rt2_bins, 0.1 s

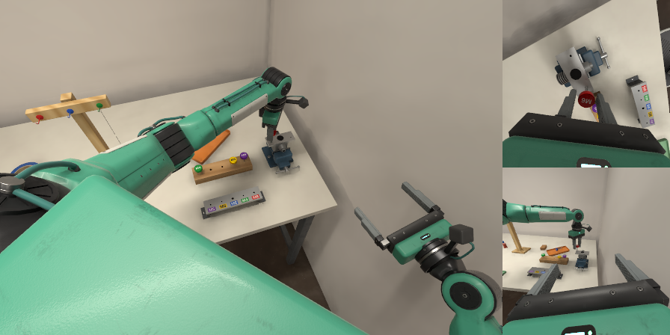R 505 -70 340, 60 78 -16, 79 -57 23, 110. L 716 302 162, 0 -1 -100, -97 -23 0, 39. Camera 119 37 854, 50 29 -81, 50 -86 0

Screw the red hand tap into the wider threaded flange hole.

0 128 128 128 128 128 128 0 128 127 128 130 129 171 165
